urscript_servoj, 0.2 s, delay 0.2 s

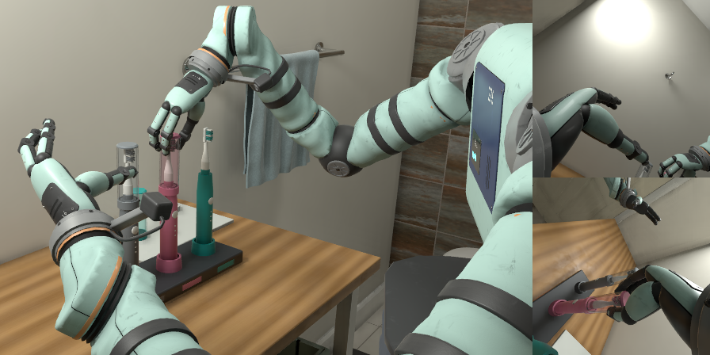R joints 43 34 -3 110 100 -119 8, 503 -188 229, 28 -7 -96, 38 93 4, 23, tips 12 21 104, 17 56 105, 3 57 105. L joints 32 46 -34 104 23 21 97, 507 92 293, 4 -98 17, -89 -11 -44, 81, tips 13 10 103, 18 -89 104, 3 -89 105. Torso joints 291. Camera 212 715 482, 15 -94 -30, -98 -17 5
servoj([0.7467, 0.5867, -0.0610, 1.9217, 1.7476, -2.0726, 0.1330]) # right
rq_move(182) # right
set_thumb([0.012, 0.021, 0.104]) # right
set_index([0.017, 0.056, 0.105]) # right
set_middle([0.003, 0.057, 0.105]) # right
servoj([0.5611, 0.8080, -0.5994, 1.8097, 0.3990, 0.3640, 1.6993]) # left
rq_move(0) # left
set_thumb([0.013, 0.010, 0.103]) # left
set_index([0.018, -0.089, 0.104]) # left
set_middle([0.003, -0.089, 0.105]) # left
set_torso([0.291])

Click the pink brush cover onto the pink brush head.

servoj([0.7356, 0.5832, -0.0629, 1.9254, 1.7406, -2.0707, 0.1278]) # right
rq_move(165) # right
set_thumb([0.012, 0.019, 0.104]) # right
set_index([0.017, 0.060, 0.105]) # right
set_middle([0.003, 0.060, 0.105]) # right
servoj([0.5562, 0.8102, -0.5937, 1.8211, 0.4016, 0.3573, 1.6985]) # left
